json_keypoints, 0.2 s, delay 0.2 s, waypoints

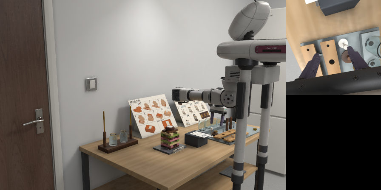R 499 -313 902, 2 17 -99, 100 -5 1, 68. Base. Camera -399 1339 1419, 69 -70 -17, -71 -70 -1
{"arm": {"points": [496.2, -333.5, 1020.7, 454.9, -311.1, 901.9, 542.4, -315.8, 902.9]}, "base": [0.0, 0.0, 0.000]}

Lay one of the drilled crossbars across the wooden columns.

{"arm": {"points": [420.3, -397.1, 990.9, 379.0, -372.8, 872.5, 466.4, -379.8, 873.0]}, "base": [0.1, 0.1, 0.000]}
